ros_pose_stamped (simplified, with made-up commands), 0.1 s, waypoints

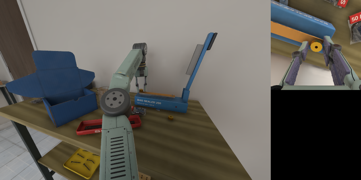R 833 67 1181, 10 -5 -99, -17 98 -6, 34. Base. Camera 248 15 1386, 93 15 -35, 16 -99 0
pose: {position: {x: 0.8328, y: 0.0665, z: 1.1810}, orientation: {x: -0.087, y: 0.995, z: -0.027, w: 0.049}}
gripper: {position: 0.0343}
base: {forward: 0.0000, left: 0.0000, turn_left: 0.000}

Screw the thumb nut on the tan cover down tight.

pose: {position: {x: 0.8327, y: 0.0665, z: 1.1816}, orientation: {x: -0.519, y: 0.853, z: -0.047, w: 0.032}}
base: {forward: -0.0007, left: 0.0006, turn_left: 0.000}
